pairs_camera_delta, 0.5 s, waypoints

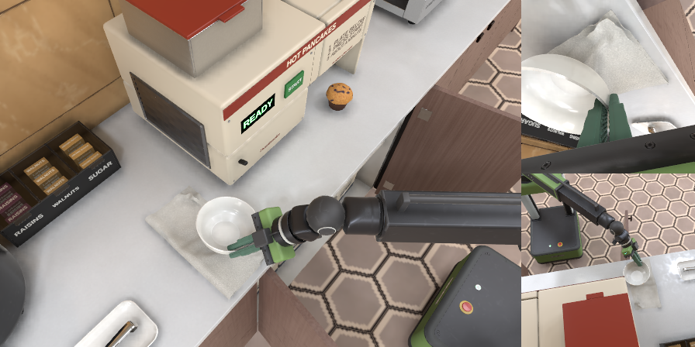R -57 175 937, -70 37 60, 30 93 -23, 6. Camera 953, 1 -55 -84

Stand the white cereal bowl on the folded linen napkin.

position x=-48 y=+10 z=+17 rotation rx=+0.1 ry=+5.5 rz=-4.8 grip=-6
